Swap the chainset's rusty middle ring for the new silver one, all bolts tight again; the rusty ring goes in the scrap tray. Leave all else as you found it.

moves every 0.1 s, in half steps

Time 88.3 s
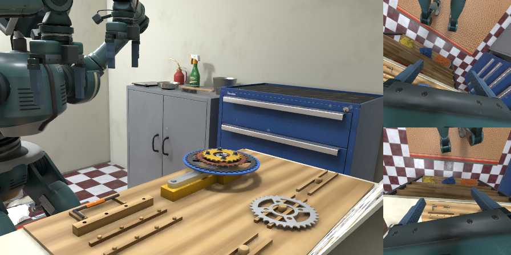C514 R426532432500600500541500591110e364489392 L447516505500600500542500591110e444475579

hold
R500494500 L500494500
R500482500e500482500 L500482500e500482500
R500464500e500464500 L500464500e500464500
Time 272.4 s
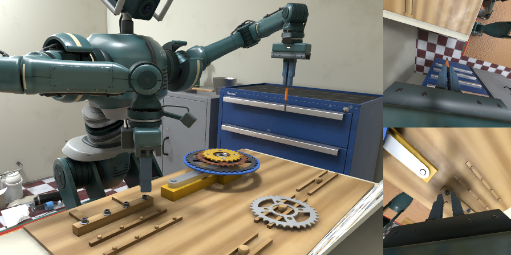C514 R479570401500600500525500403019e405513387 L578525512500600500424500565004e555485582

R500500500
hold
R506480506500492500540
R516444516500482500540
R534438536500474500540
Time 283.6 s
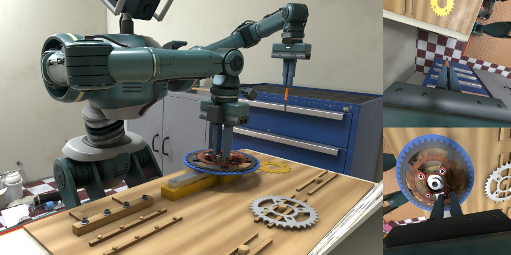C514 R518562435500600500574500433016e455509398 L578525512500600500424500565004e555485582

R416484469
R404494465
R402500465
R400502465
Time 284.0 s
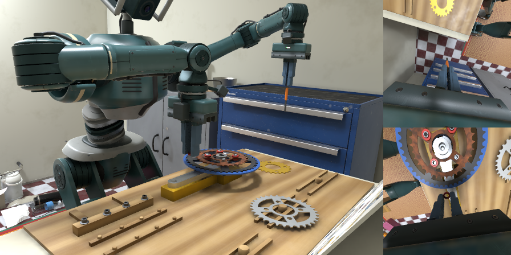C514 R499560428501600499574499433016e437509390 L578525512500600500424500565004e555485582

R398500463
R398500463
R406512467
R418536471
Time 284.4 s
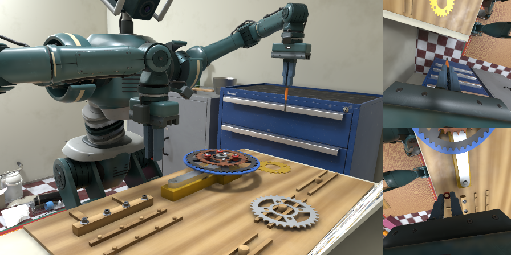C514 R479562421501600500574499433016e414511387 L578525512500600500424500565004e555485582

R444562479e430520503
R472586490
R494580496
R500550500
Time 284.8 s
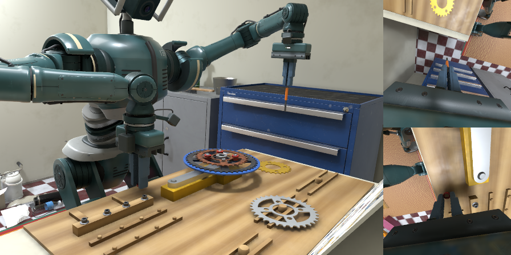C514 R473577419499600500574500433016e405517387 L578525512500600500424500565004e555485582

R502518500
R500504500
hold
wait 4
R500502500
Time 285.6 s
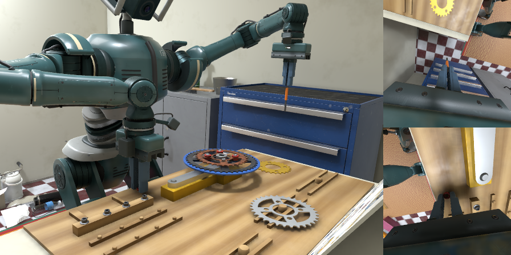C514 R473578419500600500574500433016e405518387 L578525512500600500424500565004e555485582

R500506500
R500508500
R500508500
R500508500
R500500500
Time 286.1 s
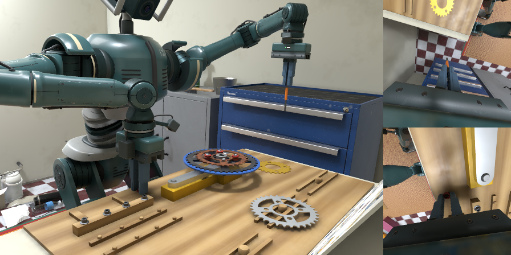C514 R473579419500600500574500433016e405518387 L578525512500600500424500565004e555485582

hold
hold
hold
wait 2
R500500500500500500511
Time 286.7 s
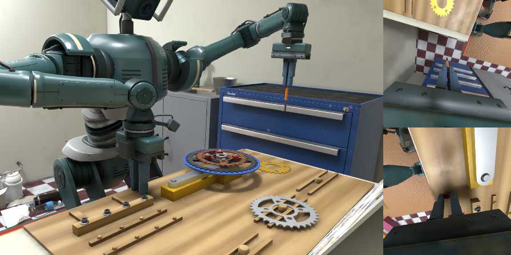C514 R473579419500600500574500433017e405518387 L578525512500600500424500565004e555485582

hold
hold
hold
R500496500
R500484500
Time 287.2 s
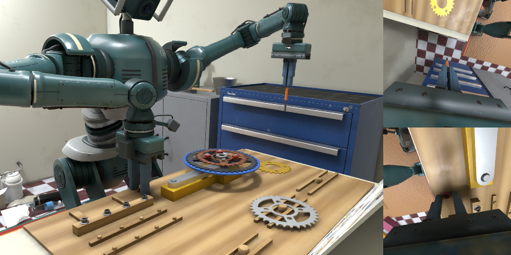C514 R473579419500600500574500433027e405518387 L578525512500600500424500565004e555485582

R500464502
R500436502
R510420506
R530426520
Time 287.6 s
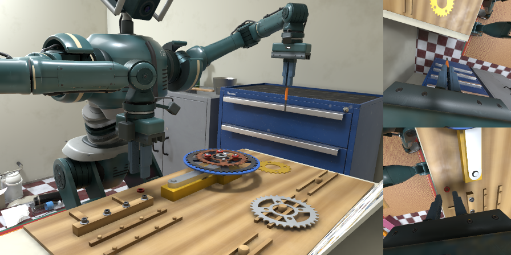C514 R474567419500600500574500433027e406514387 L578525512500600500424500565004e555485582

R554450535
R570476547
R578494553e606486507
R581500555e604488513
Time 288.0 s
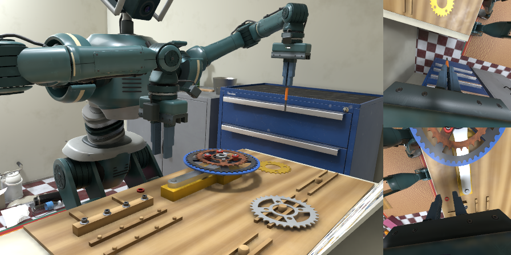C514 R487561428500600500574500433027e425510387 L578525512500600500424500565004e555485582

R582500553e602490521
R582500553
R580506553
R576514551
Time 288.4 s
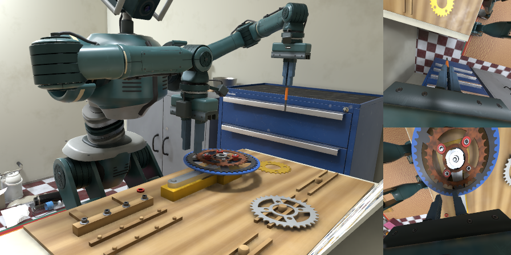C514 R504561439499600500574500433027e446509393 L578525512500600500424500565004e555484582

R560522541
R532526520
R508522504
R498512498
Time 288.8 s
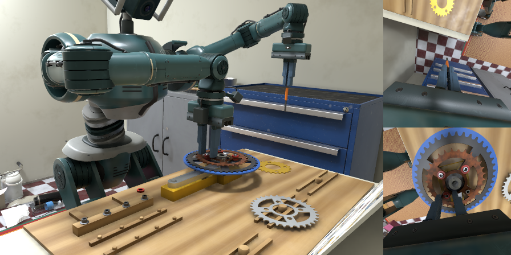C514 R512566445499600500574500433027e454511397 L578525512500600500424500565004e555484582

hold
R500500500
hold
R500500500500500500473
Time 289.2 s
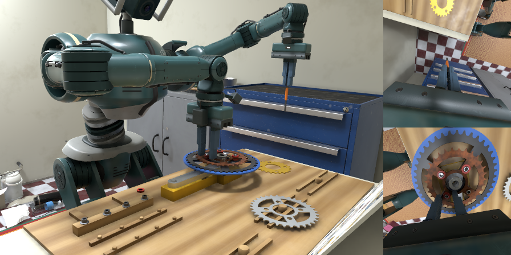C514 R512566445500600500574500433026e454512397 L578525512500600500424500565004e555484582

hold
hold
hold
R500494500
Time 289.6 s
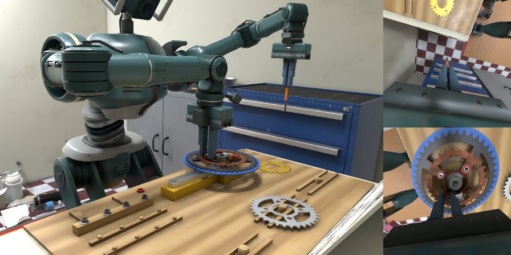C514 R512566445500600500574500433016e454512397 L578525512500600500424500565004e555484582

R500480500
R488470492
R458472476
R428482457
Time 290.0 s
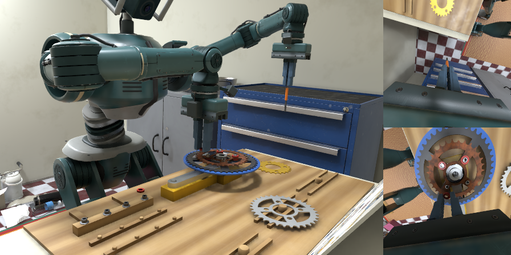C514 R506561441500600500574500433016e450509395 L578525512500600500424500565004e555485582

R414490447
R410496447
R408500447
R412510449e392504483
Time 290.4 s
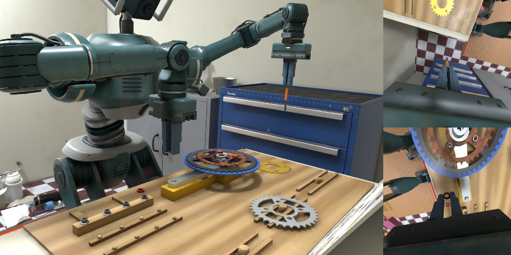C514 R487560430500600500574499433016e429510388 L578525512500600500424500565004e555485582

R426532455
R446558467
R472584484
R492588494
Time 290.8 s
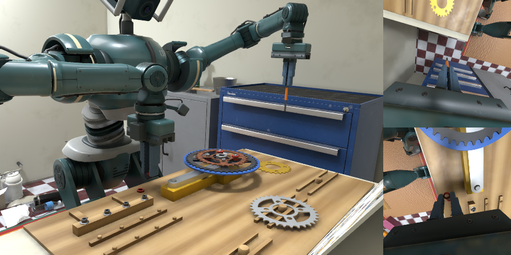C514 R478574424499600500574500433016e414515386 L578525512500600500424500565004e555485582

R500560500
R500526500
R500506500
hold
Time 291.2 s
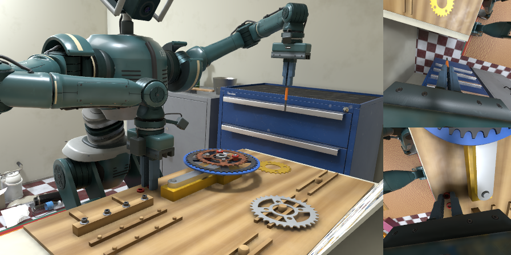C514 R478579424500600500574500433016e414519387 L578525512500600500424500565004e555485582

hold
R500500500500500500511
hold
hold
hold
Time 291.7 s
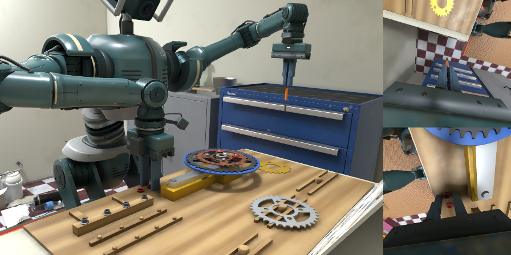C514 R478579424500600500574500433027e414519387 L578525512500600500424500565004e555485582

R500496500
R500484500
R502462500
R502426500
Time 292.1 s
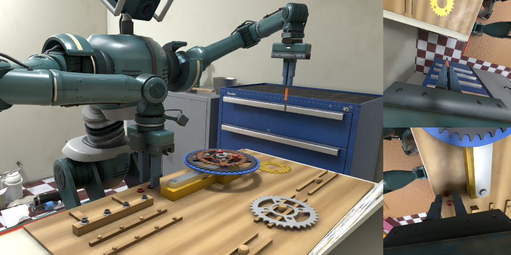C514 R478576424500600500574500433027e414518386 L578525512500600500424500565004e555485582

R516410508e516456498
R550428522e560462501
R580460535e596472507
R598486541
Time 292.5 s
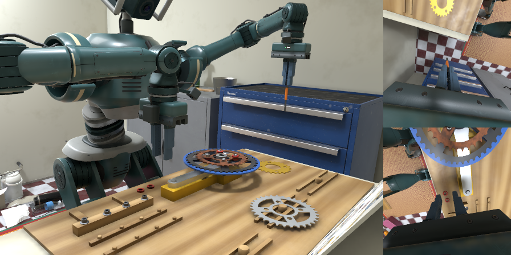C514 R487561428500600500574500433027e425510387 L578525512500600500424500565004e555485582

R604496543
R606498545
R606500545
R606502545
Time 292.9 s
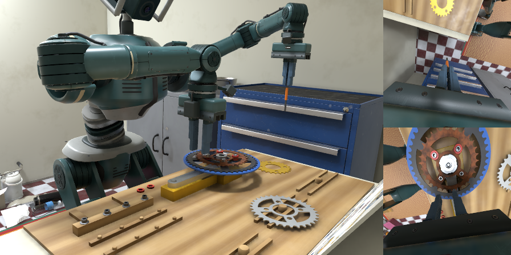C514 R509561438499600500574500433027e449509394 L578525512500600500424500565004e555485582

R602506543
R596514539
R578522531
R544528516
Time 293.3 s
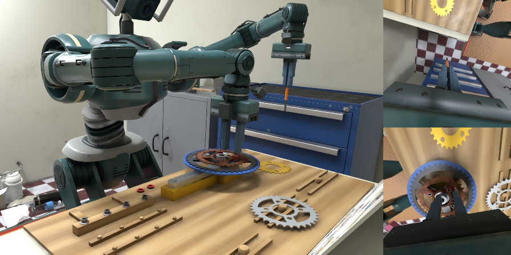C514 R528563446499600500574501433027e466510405 L578525512500600500424500565004e555485582

R514524504
R500514498
hold
hold
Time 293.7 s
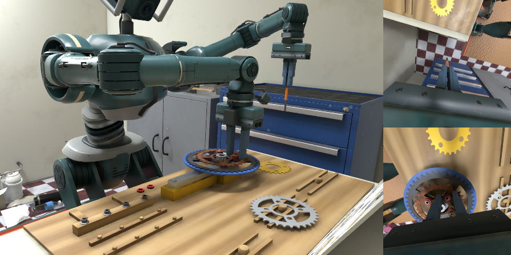C514 R530566447500600500574500433027e467512406 L578525512500600500424500565004e555485582

R500500500500500500473
hold
hold
hold
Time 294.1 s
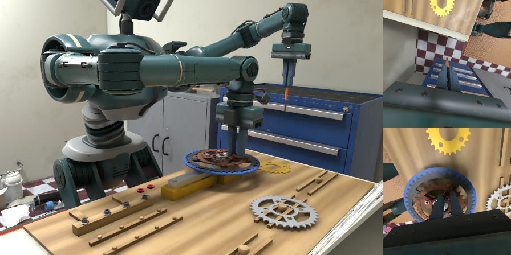C514 R530566447500600500574500433016e467512406 L578525512500600500424500565004e555485582

hold
R500488500
R498472500
R472468492
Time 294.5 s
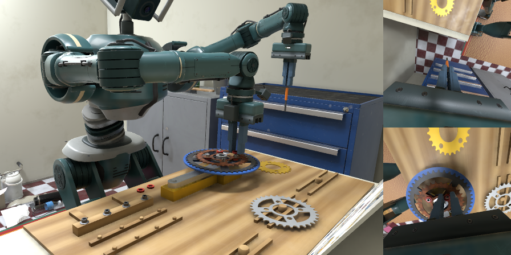C514 R530563446500600500574500433016e467510406 L578525512500600500424500565004e555485582

R436478479
R412488469
R404496467
R402500467
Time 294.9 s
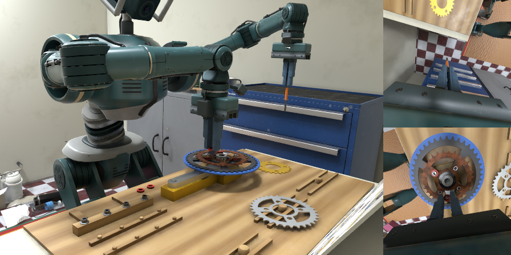C514 R512560440500600500574499433016e454509397 L578525512500600500424500565004e555485582

R402500467e408496457
R402500467
R402502469
R412522473
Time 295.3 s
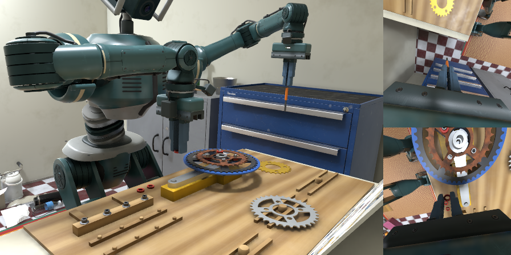C514 R492561434500600500574499433016e434509389 L578525512500600500424500565004e555485582

R430546477
R458574484
R484590492
R498574500
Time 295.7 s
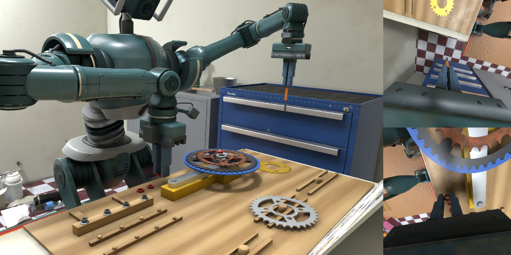C514 R484574431499600500574500433016e424517387 L578525512500600500424500565004e555485582

R500540500
R500514500
hold
hold
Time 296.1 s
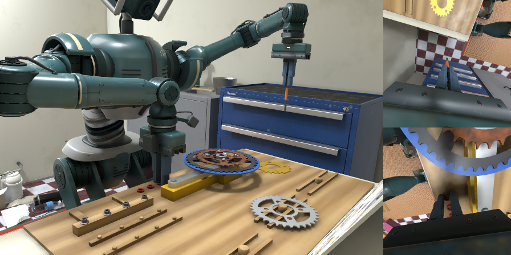C514 R484579431500600500574500433016e424519387 L578525512500600500424500565004e555485582

R500500500500500500511
hold
hold
hold
hold
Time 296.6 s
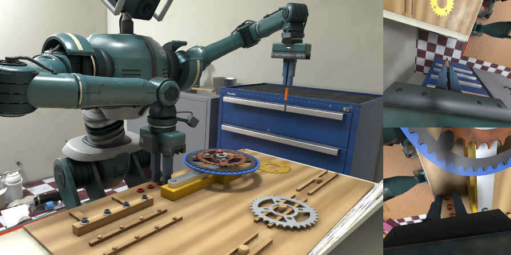C514 R484579431500600500574500433027e424519387 L578525512500600500424500565004e555485582

R500490500
R500476500
R500444500
R504414502e502452500
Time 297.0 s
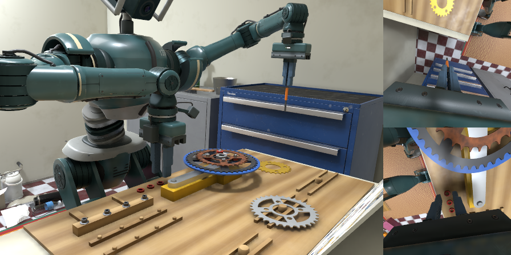C514 R484571431500600500574500433027e424517387 L578525512500600500424500565004e555485582

R528418518
R560444539
R582472553
R591490559
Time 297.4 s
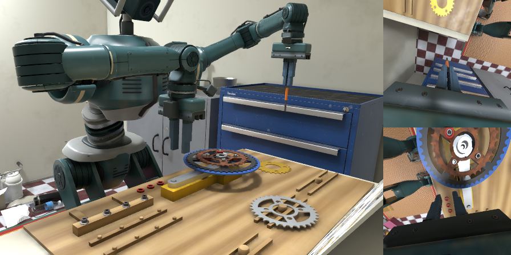C514 R497561439499600500574500433027e437509390 L578525512500600500424500565004e555485582

R593498561
R595502563
R589510559
R582520553
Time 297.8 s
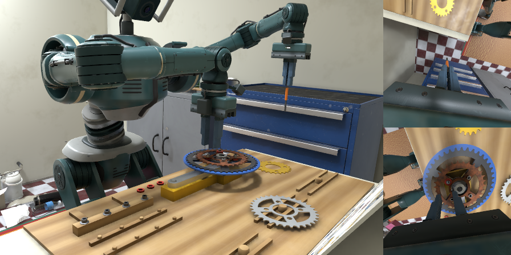C514 R516562452499600500574501433027e459509400 L578525512500600500424500565004e555485582

R556526535
R524528514
R504520500
hold
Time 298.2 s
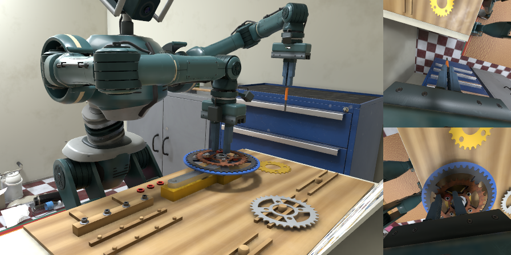C514 R521566455499600500574500433027e466511405 L578525512500600500424500565004e555485582

hold
hold
R500500500500500498473
hold
hold
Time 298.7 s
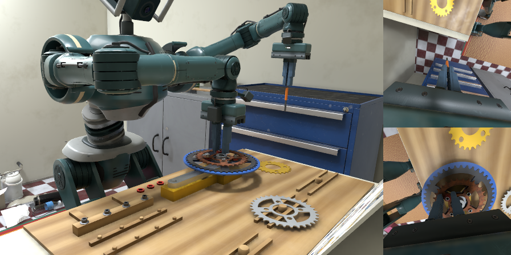C514 R521566455500600500574500433017e465512405 L578525512500600500424500565004e555485582

hold
hold
R500488500
R498472498
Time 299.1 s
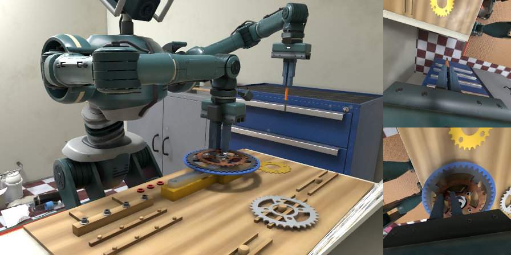C514 R521565455500600500574499433016e465511405 L578525512500600500424500565004e555485582

R474468486
R442478467
R422488455
R414496451502500502500e416492451
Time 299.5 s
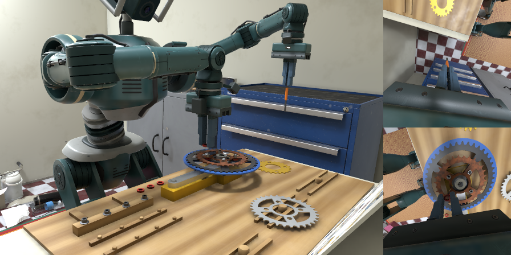C514 R509560448501600500574499433016e456509398 L578525512500600500424500565004e555485582

R412500451e410494455
R412502451e408504461
R422522457e416520469
R440548465e430528477
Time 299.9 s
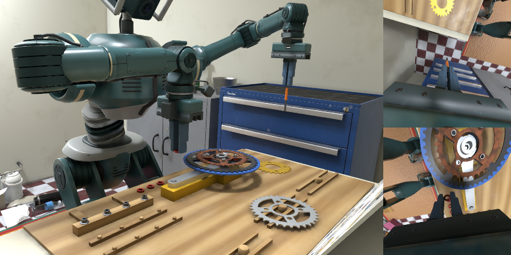C514 R492563438500600500574500433016e437510390 L578525512500600500424500565004e555485582

R464574478e460536490
R486588490
R498572498
R502540500
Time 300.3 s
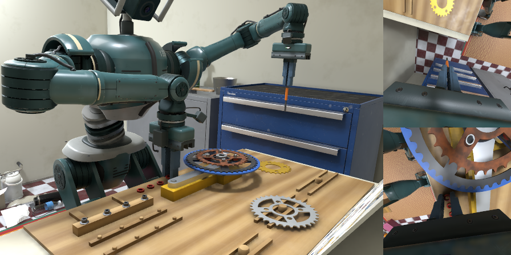C514 R489578436500600500574500433016e432518388 L578525512500600500424500565004e555485582

hold
R500504500
R500500500
hold
R500500500500500500511
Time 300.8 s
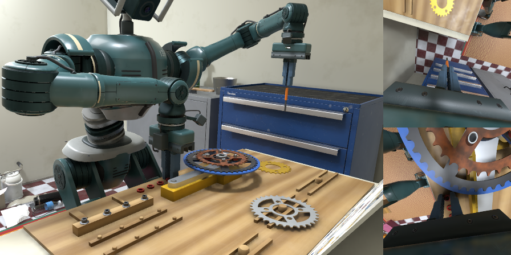C514 R489579437500600500574500433016e432519388 L578525512500600500424500565004e555485582

hold
hold
hold
R500498500
R500488500
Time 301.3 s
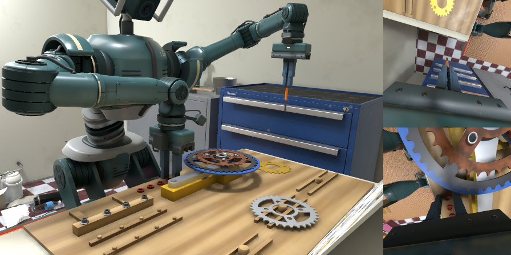C514 R489579436500600500574500433027e432519388 L578525512500600500424500565004e555485582

R500474500
R500478500
R500490502
R500498500
